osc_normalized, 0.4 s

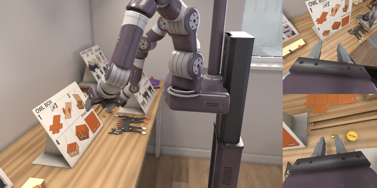R 519 -268 860, 73 4 -68, 4 -100 -1, 33. L 371 327 1134, 54 -51 -67, -69 -72 0, 50. Base. Camera 52 1136 1478, 17 -93 -33, -98 -18 0

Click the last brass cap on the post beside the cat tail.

[0.021, -0.028, -0.042, -0.001, 0.011, -0.027, 0.30, 0.000, 0.000, 0.000, 0.000, 0.000, 0.000, -0.06, 0.000, 0.000, 0.000]
